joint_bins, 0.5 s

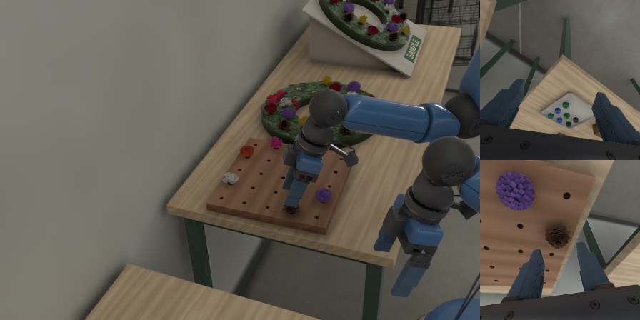R joints -8 13 98 -4 -91 11, 583 -164 824, 34 -2 -94, 7 100 0, 46. L joints -14 1 127 -5 -110 12, 454 137 887, 30 0 -95, 0 100 0, 94. Torso joints 636. Base. Camera 716 800 1618, -2 -81 -58, -99 8 -7

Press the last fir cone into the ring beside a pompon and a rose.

128 125 111 128 148 129 124 128 128 128 128 128 128 255 128 128 128 128
